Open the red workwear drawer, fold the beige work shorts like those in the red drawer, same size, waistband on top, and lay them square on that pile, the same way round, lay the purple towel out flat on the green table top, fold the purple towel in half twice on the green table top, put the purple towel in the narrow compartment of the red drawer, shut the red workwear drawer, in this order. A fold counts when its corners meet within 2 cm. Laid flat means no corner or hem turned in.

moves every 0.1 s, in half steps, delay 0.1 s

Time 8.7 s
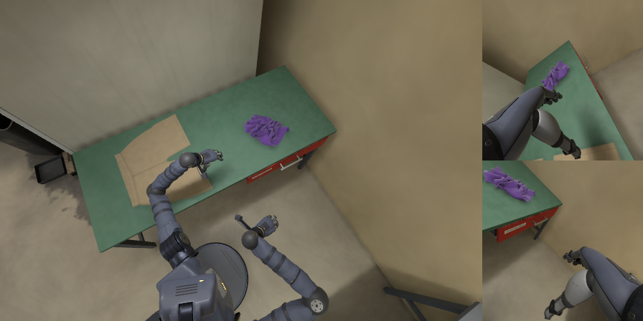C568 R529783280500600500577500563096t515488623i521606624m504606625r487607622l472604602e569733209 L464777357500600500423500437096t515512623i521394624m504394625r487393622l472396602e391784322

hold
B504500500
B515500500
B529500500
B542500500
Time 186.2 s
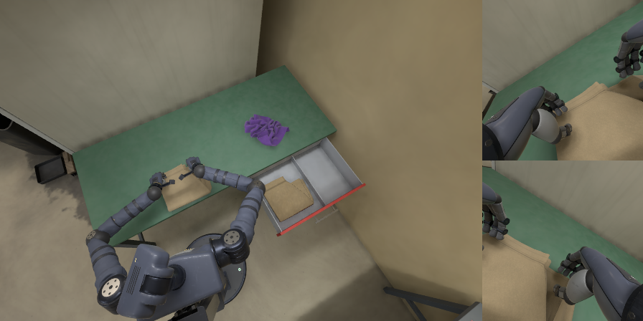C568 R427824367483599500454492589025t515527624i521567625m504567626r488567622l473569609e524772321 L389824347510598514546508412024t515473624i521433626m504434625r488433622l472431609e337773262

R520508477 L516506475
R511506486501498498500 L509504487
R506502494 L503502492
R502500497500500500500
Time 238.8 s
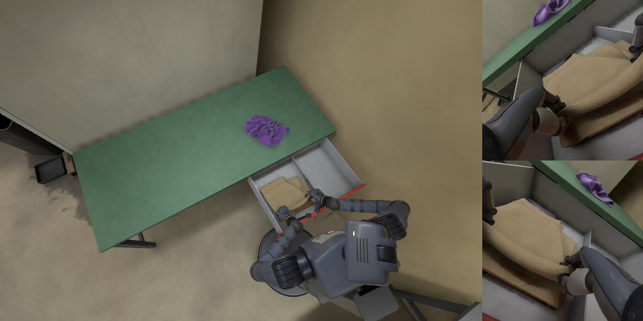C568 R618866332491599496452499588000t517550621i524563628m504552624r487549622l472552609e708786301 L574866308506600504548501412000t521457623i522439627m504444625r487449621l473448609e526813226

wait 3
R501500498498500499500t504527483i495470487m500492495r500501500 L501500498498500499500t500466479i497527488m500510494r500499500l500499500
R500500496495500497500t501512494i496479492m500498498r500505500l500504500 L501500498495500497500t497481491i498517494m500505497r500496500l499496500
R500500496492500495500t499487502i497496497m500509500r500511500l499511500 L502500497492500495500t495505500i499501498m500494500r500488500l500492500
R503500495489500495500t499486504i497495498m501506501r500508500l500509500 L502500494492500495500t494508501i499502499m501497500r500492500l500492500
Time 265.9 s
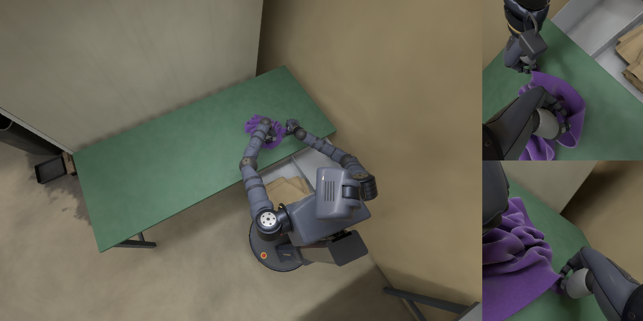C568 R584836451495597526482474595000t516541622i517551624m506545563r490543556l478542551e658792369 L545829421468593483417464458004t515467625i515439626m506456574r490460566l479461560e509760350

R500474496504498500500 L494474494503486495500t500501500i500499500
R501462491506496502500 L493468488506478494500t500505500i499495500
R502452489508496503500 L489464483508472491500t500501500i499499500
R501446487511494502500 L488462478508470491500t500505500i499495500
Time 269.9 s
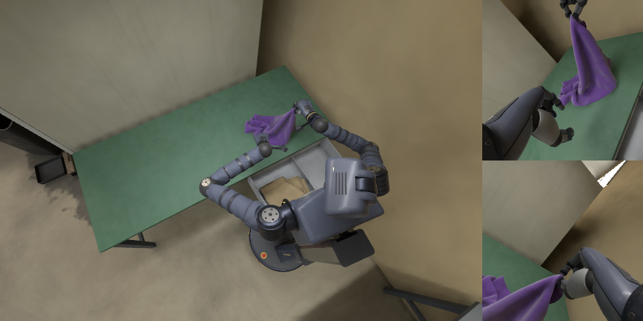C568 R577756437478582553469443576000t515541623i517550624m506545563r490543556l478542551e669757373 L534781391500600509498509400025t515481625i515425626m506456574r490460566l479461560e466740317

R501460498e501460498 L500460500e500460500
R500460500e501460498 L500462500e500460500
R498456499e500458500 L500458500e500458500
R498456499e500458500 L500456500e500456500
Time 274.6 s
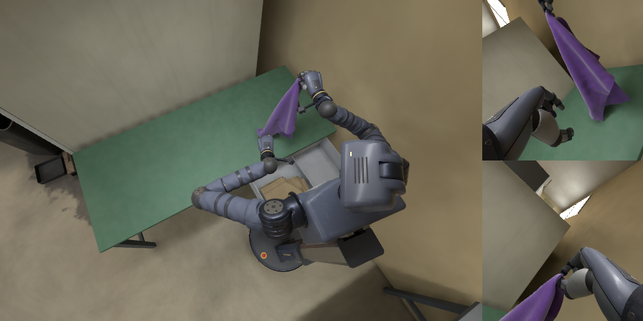C568 R567694434475561576481420558000t516540623i517550624m506545563r490543556l478542551e651729384 L536755377500590543500543410025t515481625i515425626m506456574r490460566l479461560e462727298

R481426492517508504500e451476523 L502494478519500500500
R481426492517508506500e453472522 L503494481519500500500
R481426492517508506500 L505494482519500500500
R481426492517508504500 L505492482519500500500
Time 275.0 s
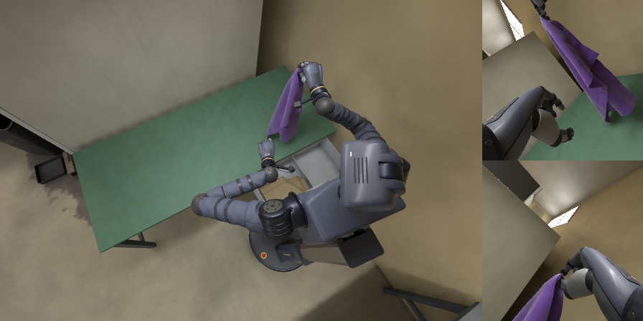C568 R563678433478550584487413548000t516541623i517550624m506545563r490543556l478542551e641724389 L536754373499583555501555417025t515481625i515425626m506456574r490460566l479461560e462730292

R481426492517508504500 L504492483519500500500
R483428494517508504500 L501492487519500500500
R484438495516506505500e468466513 L500494488516500501500
R486452496512504503500 L501496491512500500500
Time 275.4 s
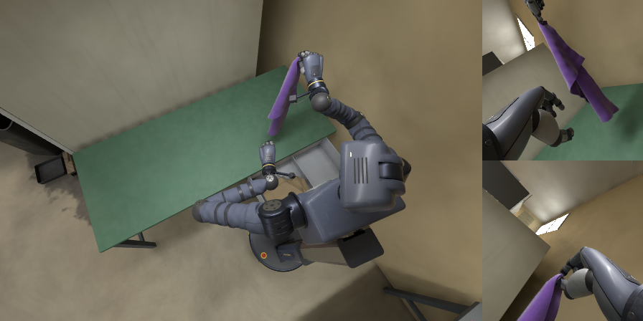C568 R559662432482539590492408538000t515541623i517550624m506545563r490543556l478542551e632717392 L537751370499575566501566425025t515481625i515425626m506456574r490460566l479461560e463732286

R492468497508502503500 L502496494510500499500
R497480498506502502500
hold
R500496500
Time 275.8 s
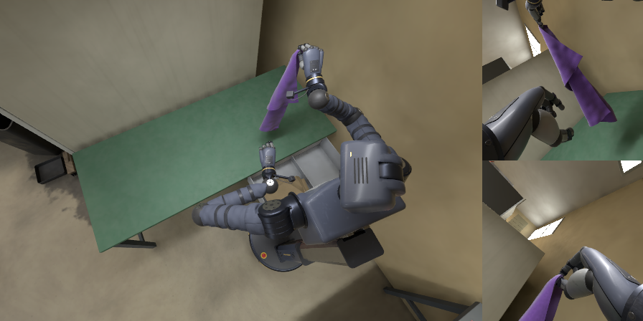C568 R558656431483534593494406533000t515541623i517550624m506545563r490543556l478542551e629714393 L537751369499571570501570429025t515481625i515425626m506456574r490460566l479461560e463733285

hold
hold
hold
hold
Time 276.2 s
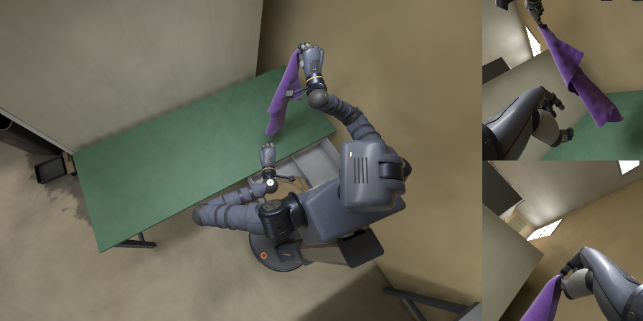C568 R558656431483533593494406533000t515541623i517550624m506545563r490543556l478542551e629714393 L537751370499571570501570429025t515481625i515425626m506456574r490460566l479461560e463733285

hold
hold
hold
hold
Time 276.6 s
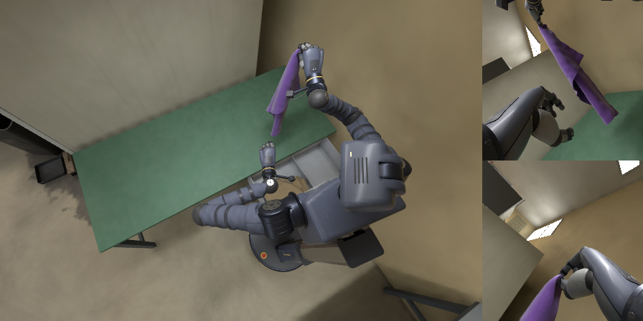C568 R558656431483533593494406533000t515541623i517550624m506545563r490543556l478542551e629714393 L537751370499571570501570429025t515481625i515425626m506456574r490460566l479461560e463733285

hold
hold
hold
hold
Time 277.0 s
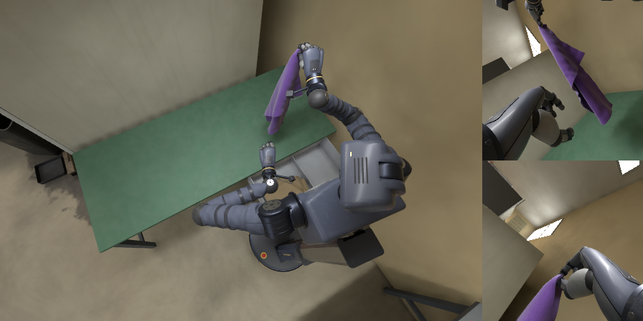C568 R558656431483533593494406533000t515541623i517550624m506545563r490543556l478542551e629714393 L537751370499571570501570429025t515481625i515425626m506456574r490460566l479461560e463733285

hold
hold
hold
hold
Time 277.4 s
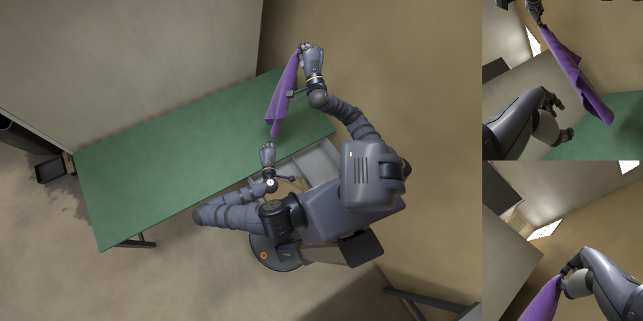C568 R558656431483534593494406533000t515541623i517550624m506545563r490543556l478542551e629714393 L537751370499571570501570429025t515481625i515425626m506456574r490460566l479461560e463733285

hold
hold
hold
hold
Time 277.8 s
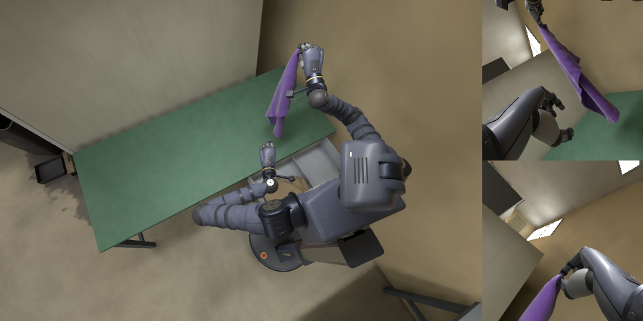C568 R558656431483533593494406533000t515541623i517550624m506545563r490543556l478542551e629714393 L537751370499571570501570429025t515481625i515425626m506456574r490460566l479461560e463733285

hold
hold
hold
hold
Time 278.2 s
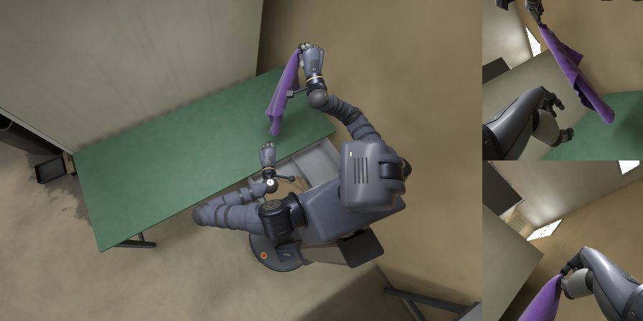C568 R558656431483533593494406533000t515541623i517550624m506545563r490543556l478542551e629714393 L537751370499571570501570429025t515481625i515425626m506456574r490460566l479461560e463733285

hold
hold
hold
hold
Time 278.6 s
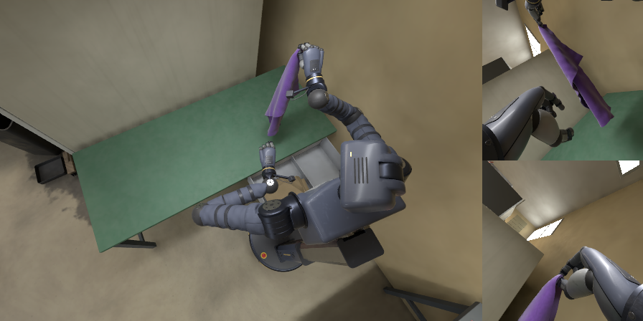C568 R558656431483533593494406533000t515541623i517550624m506545563r490543556l478542551e629714393 L537751370499571570501570429025t515481625i515425626m506456574r490460566l479461560e463733285

hold
hold
hold
hold
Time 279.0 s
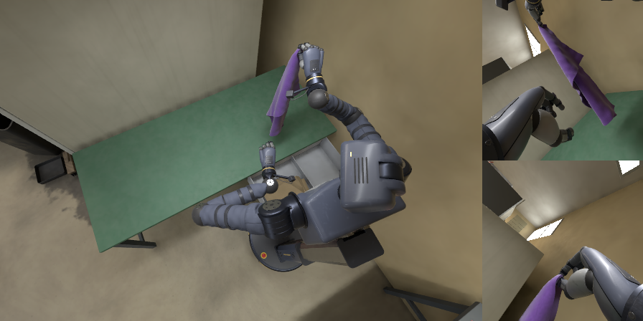C568 R558656431483533593494406533000t515541623i517550624m506545563r490543556l478542551e629714393 L537751370499571570501570429025t515481625i515425626m506456574r490460566l479461560e463733285

hold
hold
hold
hold
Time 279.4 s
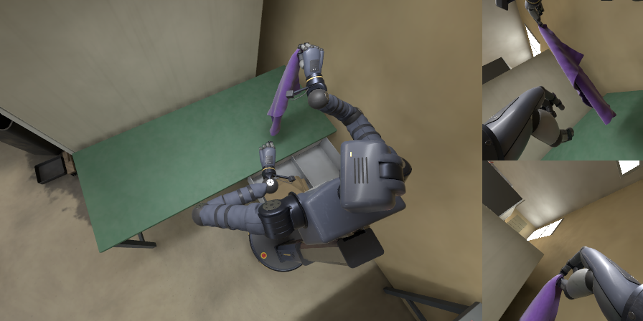C568 R558656431483533593494406533000t515541623i517550624m506545563r490543556l478542551e629714393 L537751370499571570501570429025t515481625i515425626m506456574r490460566l479461560e463733285

hold
hold
hold
hold
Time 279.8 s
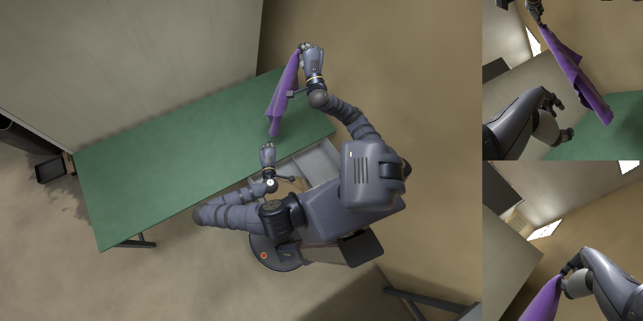C568 R558656431483533593494406533000t515541623i517550624m506545563r490543556l478542551e629714393 L537751370499571570501570429025t515481625i515425626m506456574r490460566l479461560e463733285

hold
hold
hold
hold
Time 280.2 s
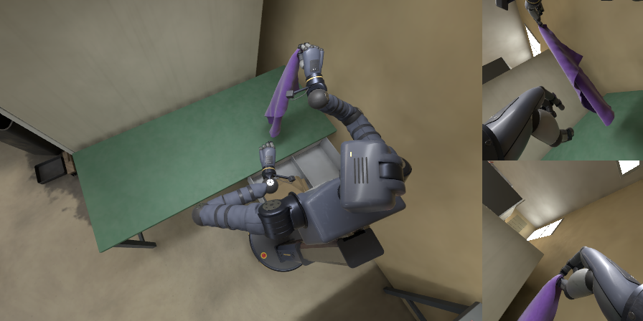C568 R558656431483533593494406533000t515541623i517550624m506545563r490543556l478542551e629714393 L537751370499571570501570429025t515481625i515425626m506456574r490460566l479461560e463733285

hold
hold
hold
hold
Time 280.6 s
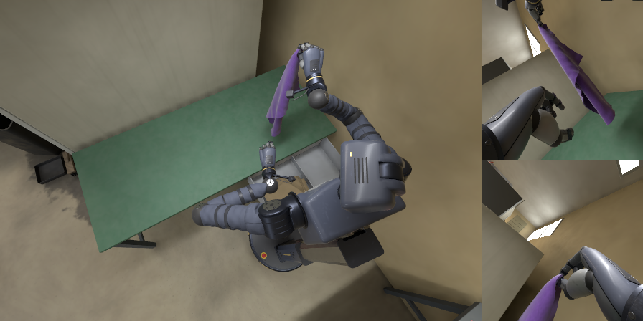C568 R558656431483533593494406533000t515541623i517550624m506545563r490543556l478542551e629714393 L537751370499571570501570429025t515481625i515425626m506456574r490460566l479461560e463733285

hold
hold
hold
hold
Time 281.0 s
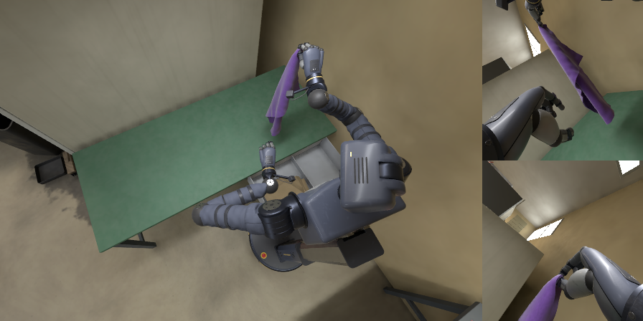C568 R558656431483533593494406533000t515541623i517550624m506545563r490543556l478542551e629714393 L537751370499571570501570429025t515481625i515425626m506456574r490460566l479461560e463733285

hold
hold
hold
hold
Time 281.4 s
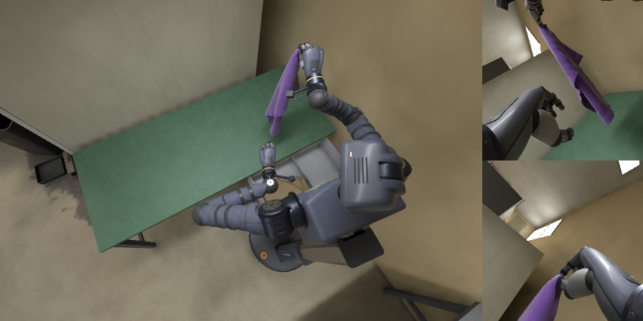C568 R558656431483533593494406533000t515541623i517550624m506545563r490543556l478542551e629714393 L537751370499571570501570429025t515481625i515425626m506456574r490460566l479461560e463733285

hold
hold
hold
hold
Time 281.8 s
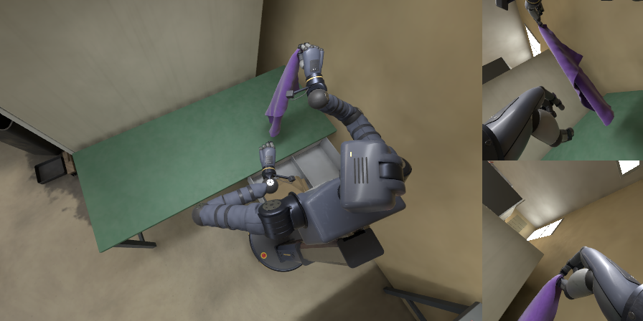C568 R558656431483533593494406533000t515541623i517550624m506545563r490543556l478542551e629714393 L537751370499571570501570429025t515481625i515425626m506456574r490460566l479461560e463733285

hold
hold
hold
hold
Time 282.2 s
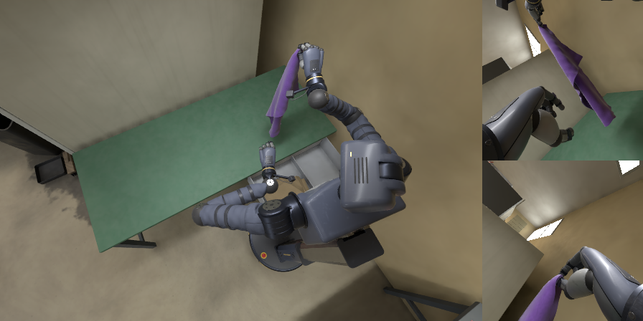C568 R558656431483533593494406533000t515541623i517550624m506545563r490543556l478542551e629714393 L537751370499571570501570429025t515481625i515425626m506456574r490460566l479461560e463733285

hold
hold
hold
hold
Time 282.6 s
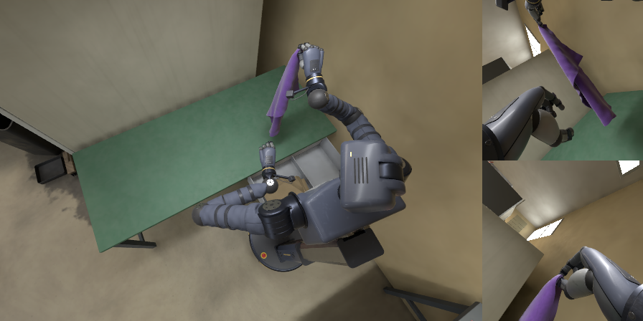C568 R558656431483533593494406533000t515541623i517550624m506545563r490543556l478542551e629714393 L537751370499571570501570429025t515481625i515425626m506456574r490460566l479461560e463733285

hold
hold
hold
hold
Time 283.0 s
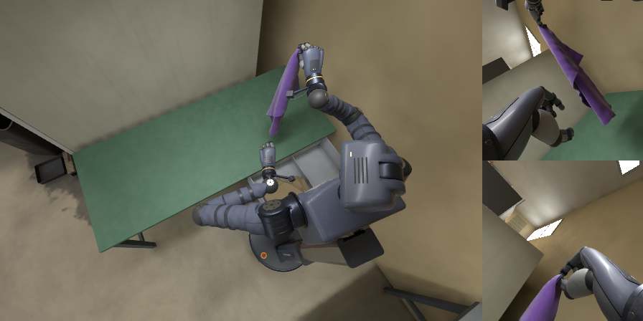C568 R558656431483533593494406533000t515541623i517550624m506545563r490543556l478542551e629714393 L537751370499571570501570429025t515481625i515425626m506456574r490460566l479461560e463733285

hold
hold
hold
hold
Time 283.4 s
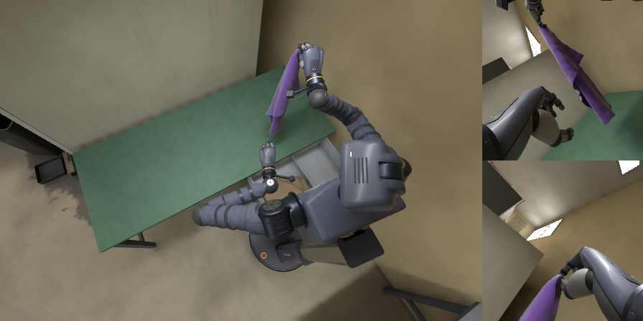C568 R558656431483533593494406533000t515541623i517550624m506545563r490543556l478542551e629714393 L537751370499571570501570429025t515481625i515425626m506456574r490460566l479461560e463733285

hold
hold
hold
hold
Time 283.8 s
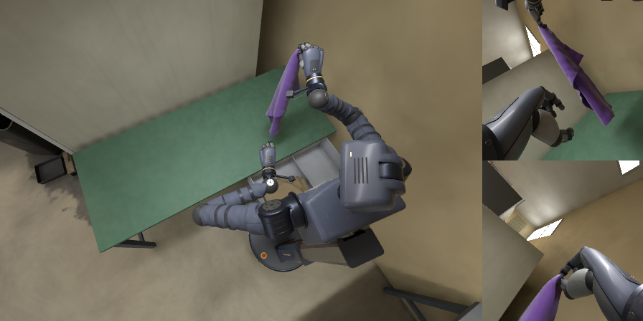C568 R558656431483533593494406533000t515541623i517550624m506545563r490543556l478542551e629714393 L537751370499571570501570429025t515481625i515425626m506456574r490460566l479461560e463733285

hold
hold
hold
hold
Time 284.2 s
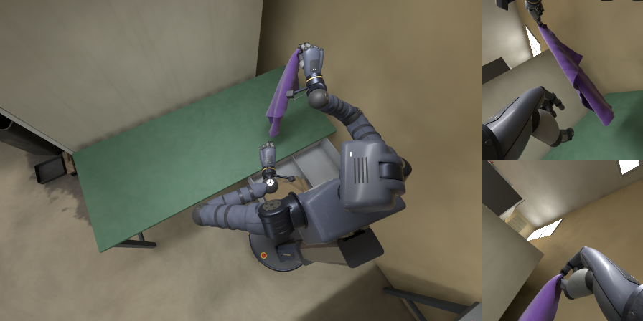C568 R558656431483533593494406533000t515541623i517550624m506545563r490543556l478542551e629714393 L537751370499571570501570429025t515481625i515425626m506456574r490460566l479461560e463733285

hold
hold
hold
hold
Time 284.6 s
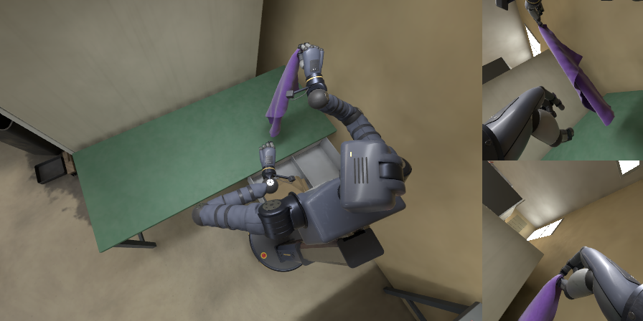C568 R558656431483533593494406533000t515541623i517550624m506545563r490543556l478542551e629714393 L537751370499571570501570429025t515481625i515425626m506456574r490460566l479461560e463733285

hold
hold
hold
hold
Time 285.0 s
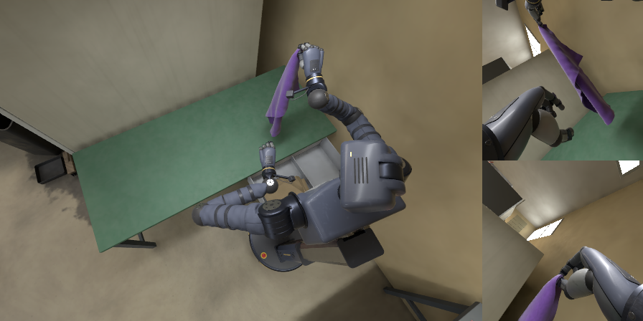C568 R558656431483533593494406533000t515541623i517550624m506545563r490543556l478542551e629714393 L537751370499571570501570429025t515481625i515425626m506456574r490460566l479461560e463733285

hold
hold
hold
hold
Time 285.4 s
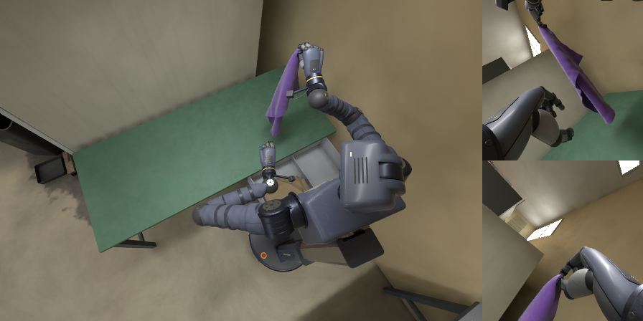C568 R558656431483533593494406533000t515541623i517550624m506545563r490543556l478542551e629714393 L537751370499571570501570429025t515481625i515425626m506456574r490460566l479461560e463733285

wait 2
L503500499502500501500
R499498497 L504500498504500500500t500501500
R499498494 L507498497507500500500
R497496493 L508498498509498501500i500499500
R495496492 L511498498511496502500e513516506
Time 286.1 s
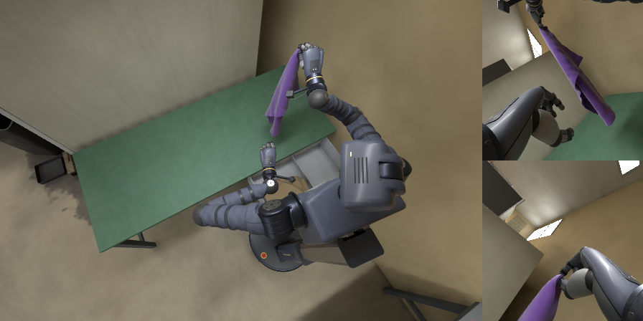C568 R557656431483534593494406533000t515541623i517550624m506545563r490543556l478542551e628714393 L538750369499568573501573432026t515482625i515425626m506456574r490460566l479461560e464735285

R495496490 L515498495513496501500t500501500e516518505
R494496487 L518496495517496499500e519524503
R493494486 L519496496521494501500i500499500
R491494485500502500500 L524496496522494502500t500501500
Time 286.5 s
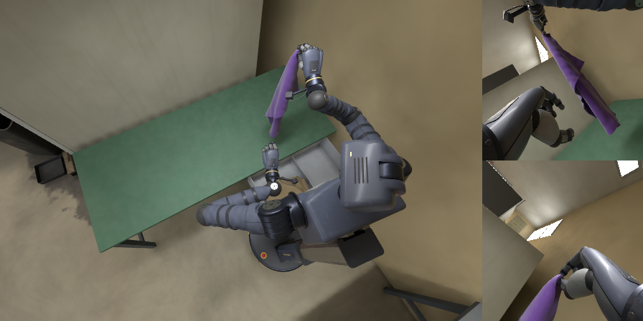C568 R556655429483534593494406533000t515541623i517550624m506545563r490543556l478542551e626713393 L541749369496560580502580440027t515482625i515424626m506456574r490460566l479461560e468740285

R491492485 L523496498524494504500
R493492486 L523496498525494502500
R493494486 L524496499523494501500t500501500i499499500
R493494486 L526496500523494501500
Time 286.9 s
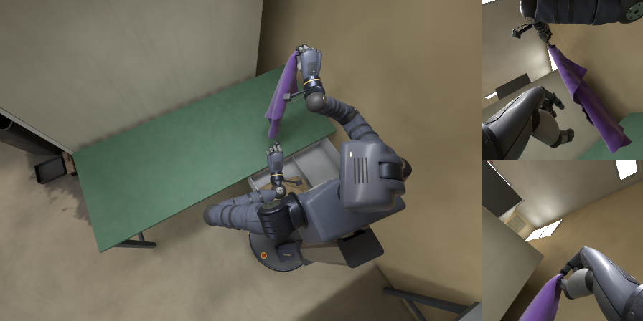C568 R554654426484534593494406533000t515541623i517550624m506545563r490543556l478542551e623712393 L546748369491545589503589455028t515483625i515423626m506456574r490460566l479461560e475747287

R491494485500502500500 L525494502525494502500t500502500i500499500
R491494485 L524494504525494502500t500501500
R491494485 L523494505524494504500t500501500i500499500e532518523
R491492485i508465476 L522494507523492505500
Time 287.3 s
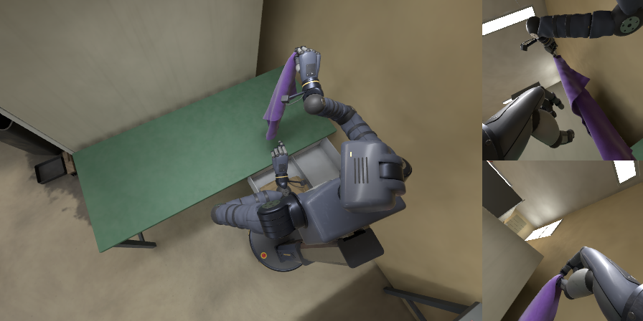C568 R552653423485534593494406533000t516541623i517550624m506545563r490543556l478542551e619711392 L551746370487528595504596472030t515484625i515422626m506456574r490460566l479461560e482752290

R491492485 L523494508523492505500t500501500
R493494486 L523494508523492505500
R491494485499502502500 L525494509523492505500i500499500
R491494485 L525492509523494505500
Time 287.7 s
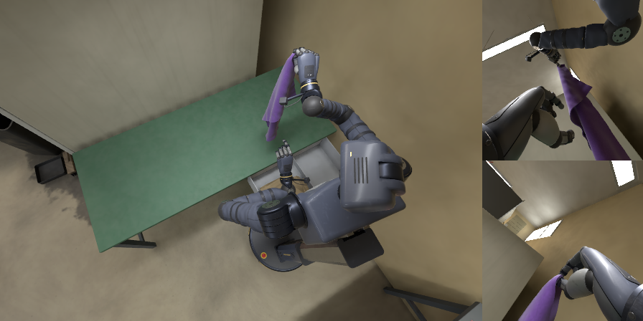C568 R550651419485534593494406533000t515541623i517550624m506545563r490543556l478542551e615709392 L555744371480511597501599489031t515485625i515422626m506456574r490460566l479461560e490755295

R491494485t506538478e486484500 L522492510523494505500t500501500
R491492485e492488502 L522492510521492504500
R492492487 L524492511520492506500
R493494488i508464475 L524492511520494506500
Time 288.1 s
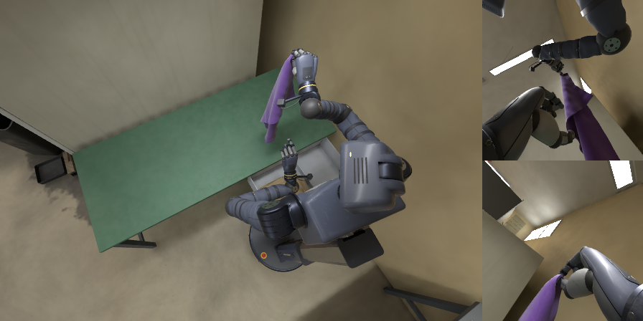C568 R548650416485534593495406534000t515541623i517551624m506545563r490543556l478542551e613707392 L560742373475494597498600506032t514486625i515421626m506456574r490460566l479461560e498757300

R493496488500502500500 L521492511518494505500
R493496488 L518492509517494504500
R494496491t506538477 L515494507514496504500i500499500
R495496492 L511496505511498502500
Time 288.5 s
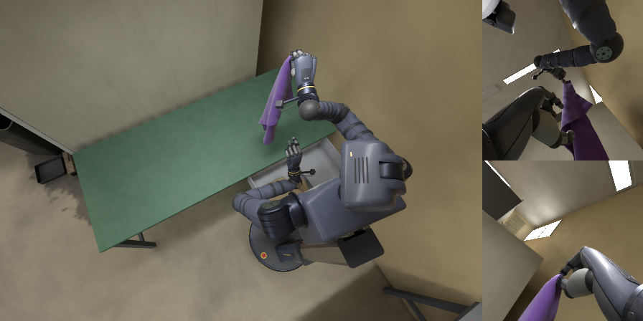C568 R547649414486534593495406534000t516541623i517551624m506545563r490543556l478542551e610706391 L564740375471480593493598519032t514486625i515421626m506456574r490460566l479461560e504758304

L509496504507498500500
R498498496 L505498503504498500500
L503498502503498502500
hold
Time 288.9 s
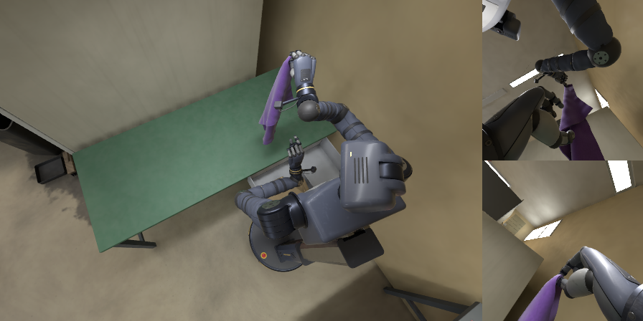C568 R546649413486534593495406534000t516541623i517551624m506545563r490543556l478542551e609706391 L566739376470475592492597524033t514486625i515420626m506456574r490460566l479461560e506758306

hold
hold
R501498498
hold
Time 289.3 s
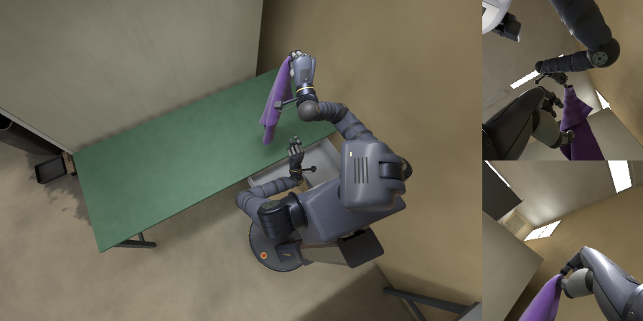C568 R546648413486534593495406534000t516541623i517551624m506545563r490543556l478542551e609706391 L566739376469474592492597525033t514486625i515420626m506456574r490460566l479461560e506758306

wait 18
L502500501
L502498504502500501500
L502496508504498500500
L502492518508494503500
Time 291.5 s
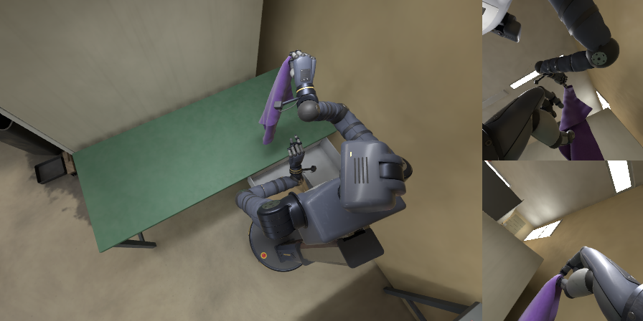C568 R546648413486534593495406534000t516541623i517551624m506545563r490543556l478542551e609706391 L566738377469473591491596526033t514486625i515420626m506456574r490460566l479461560e507758307

L505488529513492506500
L506484539516490508500
L506482547521488509500
L503482550521486509500
